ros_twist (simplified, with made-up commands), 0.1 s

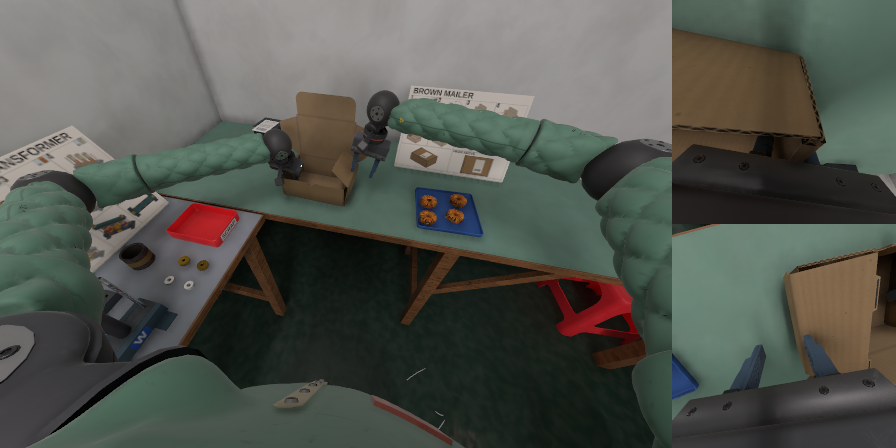R 787 73 102, 1 18 -98, 7 98 18, 54. L 800 343 25, 45 7 -89, 8 99 12, 22. Base. Camera 139 20 550, 65 15 -75, 22 -98 0

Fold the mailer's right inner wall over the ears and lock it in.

right_twist: {linear: {x: 0.008, y: 0.130, z: -0.038}, angular: {x: 0.06, y: 0.00, z: -0.01}}
right_gripper: {position: 0.054}
left_twist: {linear: {x: 0.000, y: 0.000, z: 0.000}, angular: {x: 0.00, y: 0.00, z: 0.00}}
left_gripper: {position: 0.022}
cmd_vel: {linear: {x: 0.000, y: 0.000}, angular: {z: 0.00}}
